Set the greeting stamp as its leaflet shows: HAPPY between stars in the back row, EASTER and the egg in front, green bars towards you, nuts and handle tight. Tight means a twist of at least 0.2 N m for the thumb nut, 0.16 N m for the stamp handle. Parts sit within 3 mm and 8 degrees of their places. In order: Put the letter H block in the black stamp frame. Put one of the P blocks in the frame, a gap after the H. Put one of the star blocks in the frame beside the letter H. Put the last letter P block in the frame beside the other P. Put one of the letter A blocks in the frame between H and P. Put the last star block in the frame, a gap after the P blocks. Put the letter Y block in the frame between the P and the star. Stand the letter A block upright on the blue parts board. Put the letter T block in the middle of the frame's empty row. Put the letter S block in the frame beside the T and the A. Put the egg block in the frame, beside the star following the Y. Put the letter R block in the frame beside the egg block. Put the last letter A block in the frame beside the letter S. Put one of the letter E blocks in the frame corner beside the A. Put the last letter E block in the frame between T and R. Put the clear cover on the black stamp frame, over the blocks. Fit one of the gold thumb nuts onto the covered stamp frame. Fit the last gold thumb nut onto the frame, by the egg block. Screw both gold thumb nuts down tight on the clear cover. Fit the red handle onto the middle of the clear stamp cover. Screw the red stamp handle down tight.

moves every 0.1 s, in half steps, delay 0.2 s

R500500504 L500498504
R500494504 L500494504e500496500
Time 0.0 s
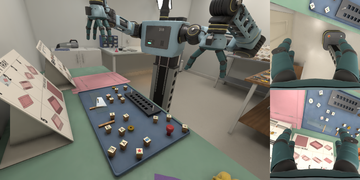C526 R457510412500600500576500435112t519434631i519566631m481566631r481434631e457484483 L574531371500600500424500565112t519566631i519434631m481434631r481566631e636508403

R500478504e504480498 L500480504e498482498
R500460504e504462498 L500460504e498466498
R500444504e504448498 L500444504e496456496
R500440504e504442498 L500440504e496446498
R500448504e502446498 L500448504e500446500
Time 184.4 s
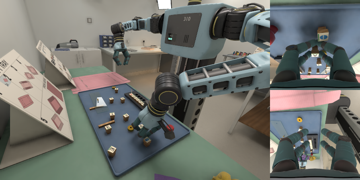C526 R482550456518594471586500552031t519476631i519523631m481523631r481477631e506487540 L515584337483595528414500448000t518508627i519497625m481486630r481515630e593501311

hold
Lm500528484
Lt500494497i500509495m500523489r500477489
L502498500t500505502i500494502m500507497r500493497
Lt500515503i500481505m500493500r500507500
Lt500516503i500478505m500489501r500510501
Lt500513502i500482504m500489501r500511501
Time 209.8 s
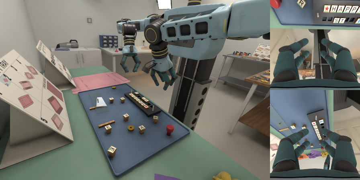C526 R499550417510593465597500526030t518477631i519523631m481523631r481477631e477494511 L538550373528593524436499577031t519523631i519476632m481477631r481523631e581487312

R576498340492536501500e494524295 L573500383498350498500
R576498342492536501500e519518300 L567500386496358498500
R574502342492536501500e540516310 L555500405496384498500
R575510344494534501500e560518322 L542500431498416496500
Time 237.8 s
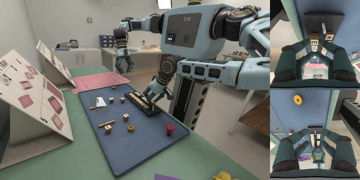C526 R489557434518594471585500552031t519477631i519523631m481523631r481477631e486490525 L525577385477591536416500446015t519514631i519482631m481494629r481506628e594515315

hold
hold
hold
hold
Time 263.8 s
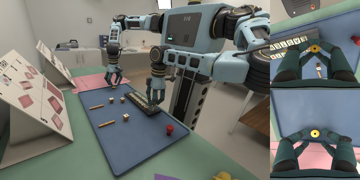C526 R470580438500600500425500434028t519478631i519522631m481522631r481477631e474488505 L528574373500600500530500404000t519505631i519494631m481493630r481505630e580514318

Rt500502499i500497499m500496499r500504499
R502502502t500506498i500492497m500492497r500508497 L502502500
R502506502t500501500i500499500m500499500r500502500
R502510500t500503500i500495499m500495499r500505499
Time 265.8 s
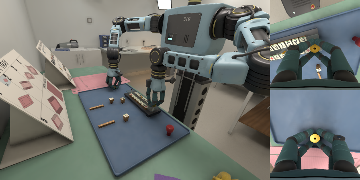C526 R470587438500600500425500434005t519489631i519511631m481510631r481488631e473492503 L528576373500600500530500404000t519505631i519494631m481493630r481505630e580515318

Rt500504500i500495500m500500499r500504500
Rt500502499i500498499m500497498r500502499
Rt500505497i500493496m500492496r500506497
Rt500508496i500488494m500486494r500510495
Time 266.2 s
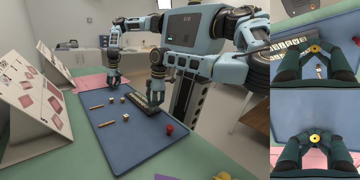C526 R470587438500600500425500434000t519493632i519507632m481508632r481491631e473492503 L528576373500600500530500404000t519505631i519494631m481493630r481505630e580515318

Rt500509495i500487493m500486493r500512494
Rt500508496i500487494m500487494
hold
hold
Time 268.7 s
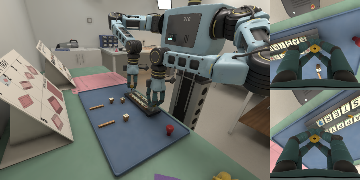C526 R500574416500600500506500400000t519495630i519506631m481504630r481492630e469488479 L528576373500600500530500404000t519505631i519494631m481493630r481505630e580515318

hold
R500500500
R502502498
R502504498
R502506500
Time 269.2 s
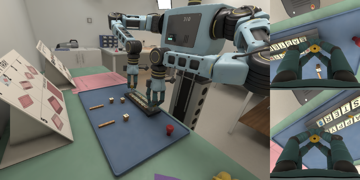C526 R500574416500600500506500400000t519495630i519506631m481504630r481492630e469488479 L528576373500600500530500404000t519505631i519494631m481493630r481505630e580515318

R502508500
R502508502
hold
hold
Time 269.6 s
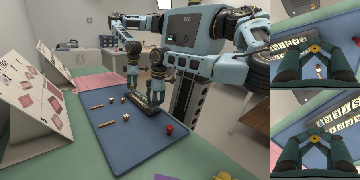C526 R500575416500600500506500400000t519495630i519506631m481504630r481492630e469489478 L528576373500600500530500404000t519505631i519494631m481493630r481505630e580515318

hold
R500500500
hold
hold
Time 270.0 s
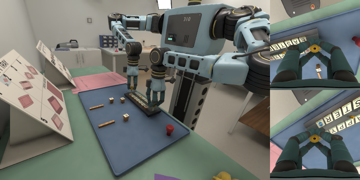C526 R500575416500600500506500400000t519495630i519506631m481504630r481492630e469489478 L528576373500600500530500404000t519505631i519494631m481493630r481505630e580515318

R502502502500502500500 L502502502500502500500
R502504502500504500500 L502504502500504500500
R502506502500510500500 L502508502500510500500
R500508502500516500500 L502508502500516500500
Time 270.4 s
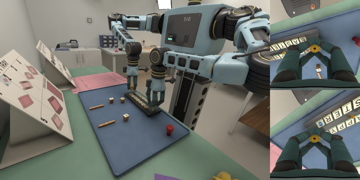C526 R500576416500600500505500400000t519495630i519506631m481504630r481492630e469489478 L528576373500600500529500404000t519505631i519494631m481493630r481505630e580515318

R500506502500526500500 L502506502500526500500
R502502502500542500500 L500502502500542500500
R502500502500578500500 L502500502500578500500
R502498502500614500500 L502500502500612500500e489476493
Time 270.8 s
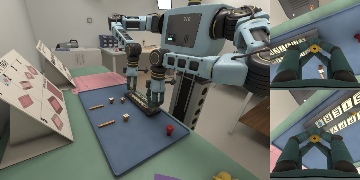C526 R500577416500600500495500400000t519495630i519506631m481504630r481492630e469490478 L528577373500600500520500402000t519505631i519494631m481493630r481505630e580515318

R502500504500640500500 L502500502500638500500t500494497i500510495m500508496r500492496
R502500504500652500500 L502500500500650500500t500493497i500511495m500509496r500490495
R502498502500656500500e501520512 L502500502500656500500t500492496i500512494m500511495r500489494
R502498502500658502500 L502500500500658502500i500513494
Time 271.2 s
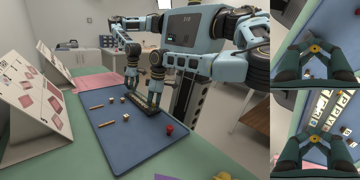C526 R500577416500600500440500420000t519495630i519506631m481504630r481493630e469493480 L528577373500600500462500408000t519505631i519494631m481493630r481505631e578512317

R502500502500658502500 L502500502500658502500e487470495
R504498502500660500500 L502498500500658500500
R504498502500660500500 L502500500500658500500
R502498500500660500500 L502500500500658500500
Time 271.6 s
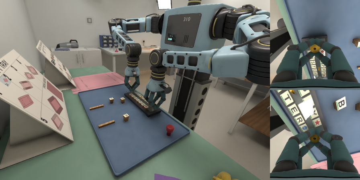C526 R500577416500600500400500493000t519495630i519506631m481504630r481493630e469496481 L528577374500600500405500469000t519505630i519494631m481493630r481505630e577508316

R502500500500658500500 L502500500500658502500
R504500500500658502500e505524506 L502498500500658502500
R502498500500658502500 L502500500500658500500e486470498
R502498500500660502500 L502500500500658500500
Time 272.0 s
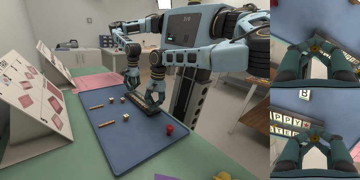C526 R500577417501600500431500572000t519495630i519506631m481504631r481493630e470500483 L528577374500600500414500552000t519505630i519494631m481493630r481505630e575504316

R502498500500660500500 L502500500500658500500
R502500500500660500500 L502498500500658500500
R502500500500658500500e507522507 L502500500500658500500
R502500500500658500500 L502500500500658500500
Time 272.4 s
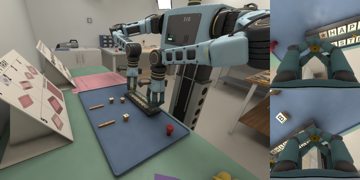C526 R500577417500600500510500599000t519495630i519506631m481504631r481493630e471504485 L528577374500600500484500599000t519505630i519494631m481494630r481505630e573500316

R500498500500658500500 L502500500500658500500
R500500500500660500500 L502500500500658500500e486472504
R500500500500660500500 L502500500500658500500
R500500500500660500500 L502500500500658500500
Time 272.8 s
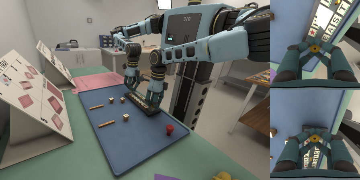C526 R500577417500600500582500557000t519495630i519506631m481504631r481493630e472508486 L528577374500600500564500576000t519505630i519494631m481494630r481505630e571496316

R500498500500658500500 L502500500500658500500
R500498500500656500500e511524505 L500498500500656500500
R500500500500644500500 L502498500500644500500
R500500502500626500500 L500500500500624500500
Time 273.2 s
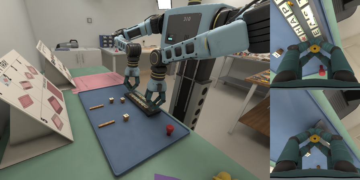C526 R500577416500600500596500474000t519495630i519506631m481504631r481493630e474513488 L528577373500600500600500501000t519505630i519494631m481494630r481505630e569492317

R500500502500586500500 L502500500500584500500
R500498502500548500500 L500500500498546500500
hold
hold
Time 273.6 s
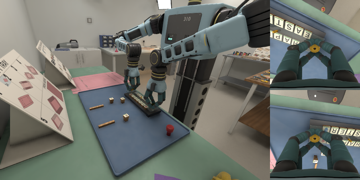C526 R500577416500600500562500422000t519495630i519506631m481504631r481493630e475516489 L528577373500600500581500442000t519505630i519494631m481494630r481505630e568489317

L502498502500502500500
hold
hold
R502500502500496500500i500488494 L502500500500496500500
R502500502500490500500t499503498i500493496m500493496r500506497 L500500500500490500500t499497498i500508496m500506497r500494497
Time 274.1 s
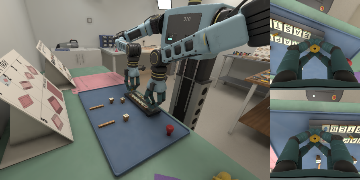C526 R500577416500600500558500418000t519495630i519506631m481504631r481493630e476517489 L528577373500600500578500438000t519505630i519494631m481494630r481505630e568489317

R502500502500476500500t499496500i500502499m500503499r500498500 L500500502500478500500t499505500i500498499m500497500r500503500
R500498502500458500500t499490501i500508500m500510500r500493501 L500500502500460500500t500510501i500492500m500492501r500509501
R500498502500426500500i500509501m500511501r500492501 L502500500500424500500t500509501i500491501m500492501r500510501e502506500
R502498502500394502500t500491501i500508501m500511501 L502498500500388500500t500508501i500490501m500492501r500510501
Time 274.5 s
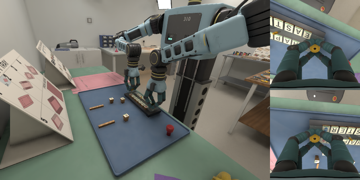C526 R500577416500600500563500422000t519493630i519508630m481506630r481492630e476517489 L528577373500600500582500443000t519507630i519493630m481492630r481507630e568489317

R502500500500370502500t500497500 L502498500500360500500t500503500i500495500m500496500r500505500
R502500500500358500500i500502500m500502500e487472489 L502498502500348500500i500498500
R502500500500354500500 L502500502500344500500r500499500
R502498502500352500500m500499500 L502500502500342500500r500499500
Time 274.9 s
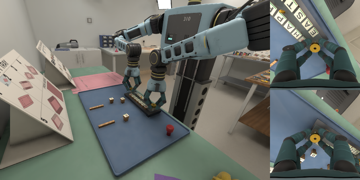C526 R500577416500600500595500468016t518484631i519516631m481517631r481485631e475514488 L528577373500600500600500499016t519516631i519484631m481484631r481516631e568491317

R502498502500352500500m500499500 L502500502500342500500
R502498502500352500500 L502500500500342500500e510522499
R502498500500352500500 L502500500500342500500
R502500502500352500500e490470487 L502500500500340500500
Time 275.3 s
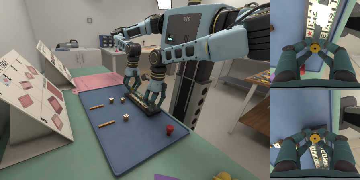C526 R500577416500600500589500546016t518484631i519516631m481516631r481484631e473510487 L528577374501600500566500575016t519516631i519484631m481484631r481516631e570495316

R500500500500352500500 L502500500500340500500
R500498502500352500500 L502498502498340500500
R500498500500352500500 L502498502498342500500
R502498502498352500500 L502498502498342500500e508522501
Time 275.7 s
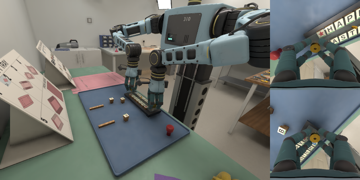C526 R500577416500600500527500596016t518484631i519516631m481516631r481484631e471506485 L528577373501600501485500599016t519516631i519484631m481484631r481515631e572499316

R502500502498352500500 L502500502500342500500
R502498502498352500500 L502500502500340500500
R502500502500352500500e494472487 L502500500500340500500
R500498500500352500500 L500500500500340500500
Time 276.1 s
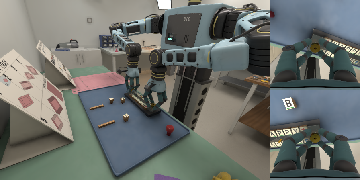C526 R500577416500600500449500586016t518484631i519516631m481516631r481484631e470502484 L528577373500600500415500552016t519516631i519484631m481484631r481515631e574503316

R500498500500352502500 L502500500498342500500
R502498502500352500500 L500500502498342500500e508524503
R502498502500352500500 L502500502498342500500
R502500502500352500500 L500498502500342500500
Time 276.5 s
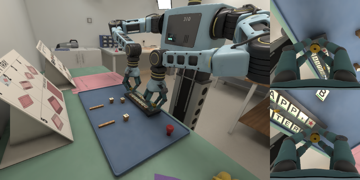C526 R500577416500600500403500523016t518484631i519516631m481516631r481484631e470498482 L528577373500600500405500468016t519516631i519484631m481484631r481515631e576507316

R500500502500352500500 L502500502500342500500
R500500500500352500500 L502500500500344500500e513524505
R502500500500352500500 L502500500500356500500
R502498500500354500500e498472484 L502500502500374500500
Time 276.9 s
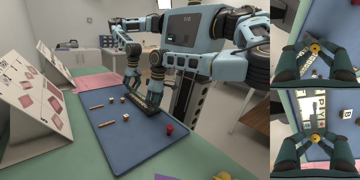C526 R500577416500600500417500445016t518484631i519516631m481516631r481484631e469495481 L528577373500600500462500407016t519516631i519484631m481484631r481515631e578512317

R502498502500366500500 L502500502500414500500
R500498502500384500500 L502500502500452500500
R502500502500420500500
hold
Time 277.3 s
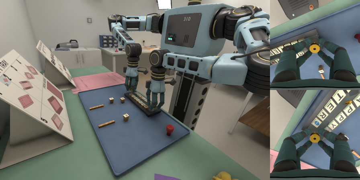C526 R500577416500600500479500402016t518484631i519516631m481516631r481484631e469491479 L528577373501600500525500403016t519516631i519484631m481484631r481515631e580515318

hold
hold
R500498502500498500500
hold
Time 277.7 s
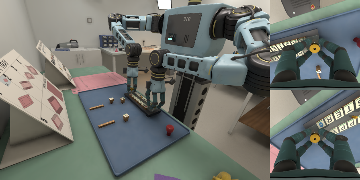C526 R500577416500600500505500400016t518484631i519516631m481516631r481484631e469490478 L528577373500600500530500405016t519516631i519484631m481484631r481515631e580515318

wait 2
R502500500500502500500t500505500i500495500m500495500r500505500 L500498500500502502500t500495500i500505500m500504500r500495500
R502500500500504500500 L500498500500504502500
R502500500500510500500t500505500i500495500r500505500 L500498502500510500500t500495500i500505500m500504500r500495500
R502500502500516500500t500505500i500495500m500495500r500505500 L502498502500516500500t500495500i500505500m500504500r500495500
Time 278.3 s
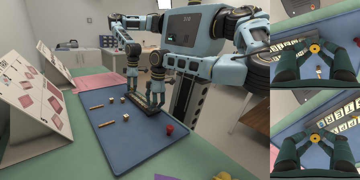C526 R500577416500600500506500400015t518485631i519515631m481515631r481485631e469489478 L528577373500600500530500405014t519515631i519485631m481484631r481515631e580515318

R502500502500526500500t500505500i500495500m500495500r500505500 L502500502500526500500t500495500i500505500m500504500r500495500
R502500502500542500500t500505500i500495500m500495500r500505500 L502500502500542500500t500495500i500505500m500504500r500495500
R502498502500578500500t500505500i500495500m500495500r500501500 L502500502500578500500t500496500i500505500m500504500r500495500
R502498500500614500500t500505497i500492496m500492496r500509496 L502498500500612500500t500497500i500500499m500504501r500500499
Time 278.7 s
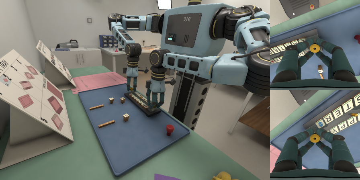C526 R500577416500600500498500400002t518491631i519509631m481509631r481490631e469490478 L528577373500600500522500403002t519509631i519490631m481489631r481509631e580515318

R502498500500640500500t500515491i500478486m500477486r500523486 L502500500498638500500i500500499m500504500e485472494
R502500502500652500500t500523484i500466474m500466474r500535474 L502498500498650500500t500490495i500517492m500514493r500483492
R502498502500656500500t500526483i500464471m500463471r500537471 L502500502500656500500t500481488i500532481m500527482r500469481
R502498502500658502500i500467474m500467474r500533474e501518510 L502498500500658500500t499474482i500541469m500535471r500461470
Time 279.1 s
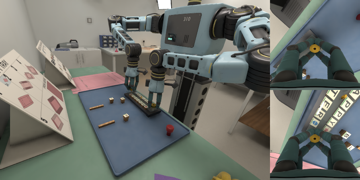C526 R500577416500600500449500414000t519494630i519505630m481506631r481494630e469493479 L528577373500600500471500404000t519505631i519491632m481493631r481508631e579512317

R502498500500658500500 L502498500500658500500
R502498500500660500500t499523485 L502498500500658500500t499478485
R502498500500660500500 L502498500500658500500i500537470e486470498
R500498500500660500500i500466472m500466472 L502498500500658500500
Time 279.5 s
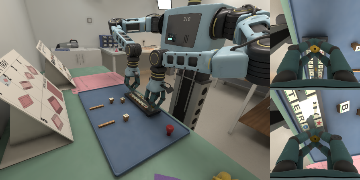C526 R500577416500600500402500483000t519497629i519503629m481503629r481498629e469496481 L528577373500600500409500459000t519501629i519495631m481495630r481505630e577508316

R500498502500658502500 L502498500500658500500
R500498502500658502500m500465471 L502498500500658500500i500538469
R502498502500658500500e505522507 L502498500500658500500
R502498502500660500500 L502498500500658502500e486472502
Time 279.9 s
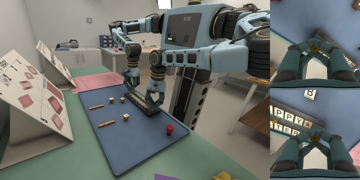C526 R500577416500600500423500564000t519498628i519503630m481504630r481498629e470500483 L528577373500600500409500542000t519500628i519494631m481495630r481505630e574504316

R502498502500660500500 L502498500500658502500
R502498502500660500500 L502498500500658500500
R502498502500660500500 L502498500500658500500
R502498502500658500500 L502498500500658500500i500540467
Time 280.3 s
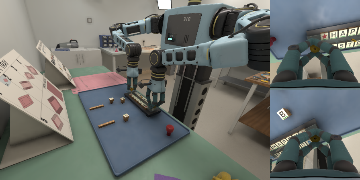C526 R500577416500600500499500600000t519498628i519505631m481505630r481498629e471504484 L528577373500600500473500596000t519500628i519492632m481495630r481505630e573500316

R502498502500658500500 L502498500500658500500
R502498502500658500500t499520487e509524507 L502498502500658500500e484470502
R502498502500660500500 L502498502500658500500
R502498502500660500500i500464470 L502498502500658500500
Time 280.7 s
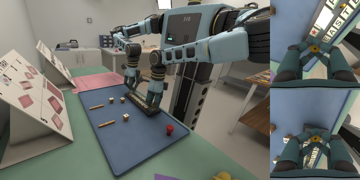C526 R500577416500600500576500565000t519499627i519505631m481505631r481499629e472509486 L528578373500600500556500583000t519500628i519492632m481495630r481505630e571496316

R502498502500660500500 L502498500500658500500
R504498502500656500500e511526507 L502498502500656500500
R504500500500644500500 L502498502500644500500
R504500500500624500500i500462469m500463470 L502498502500624500500
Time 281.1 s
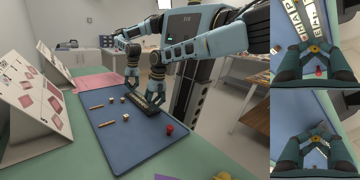C526 R500577416500600500599500484000t519499627i519506632m481506631r481499628e474513488 L528578373500600500599500512000t519500628i519492632m481495630r481505630e569492317

R504498500498586500500 L502496502500586500500
R504498500498548500500
L502498502500520500500
Rm500461469
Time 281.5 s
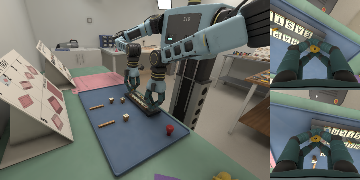C526 R500577417500600500565500424000t519499627i519507632m481507632r481499629e475516489 L528578373500600500583500445000t519500628i519492632m481495630r481505630e568489317

hold
hold
R502498498500496500500t499519488m500462470 L502498502500496500500t499480486i500540468m500533473r500464471
R502498498500490500500t499512493i500471479m500470479r500522484 L502498502500490500500t499487492i500531478m500525482r500473481
